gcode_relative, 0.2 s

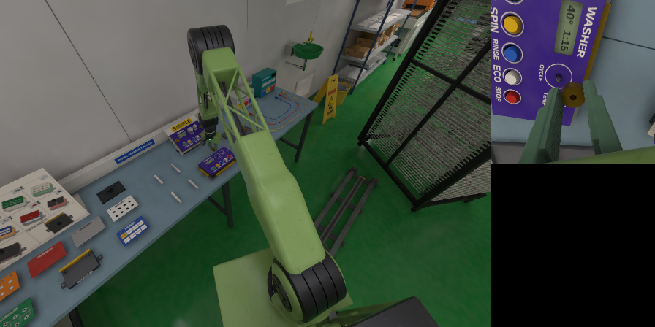R 896 104 79, 1 0 -100, 54 84 0, 24. Base. Camera 14 171 934, 63 -20 -75, -30 -95 0

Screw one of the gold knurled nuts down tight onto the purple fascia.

G91 G1 X-35.7 Y31.9 Z2.8 A0.2 B0.1 C7.6 S14.6
